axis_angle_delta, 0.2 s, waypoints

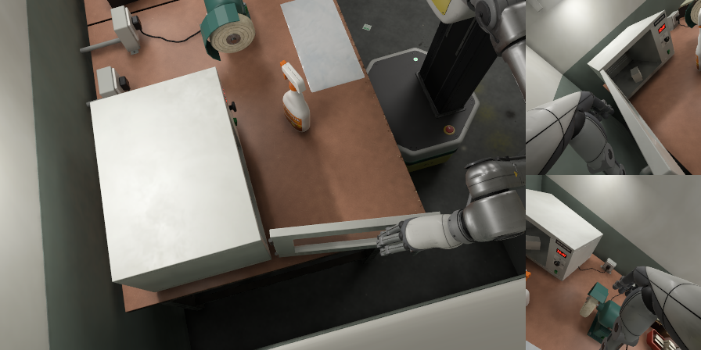R 573 -96 1190, 0 0 -100, 100 0 0, 104, tips 9 -10 133, 25 112 135, 7 113 135, -11 113 131. L 477 707 1042, 3 2 -100, -98 19 -3, 104, tips 9 10 133, 25 -112 135, 7 -112 136, -11 -113 131. Camera 747 839 2015, 1 -36 -93, -96 25 -11

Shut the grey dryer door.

right position: 0.0 0.0 0.0; rotation: 0.71 -0.70 0.05 0.1
left position: -0.5 -2.5 -0.9; rotation: -0.36 -0.73 -0.58 1.8; thumb: 0.0 0.0 0.0; index: 0.0 0.0 0.0; middle: 0.0 0.0 0.0; ring: 0.0 0.0 0.0
